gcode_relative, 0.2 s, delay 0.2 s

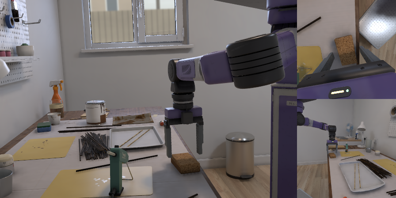R 527 -258 51, 0 0 -100, -80 60 0, 90. Camera 1323 299 369, -74 -65 -15, -66 75 -4

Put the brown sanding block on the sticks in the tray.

G91 G1 X0.7 Y0.5 Z-7.9
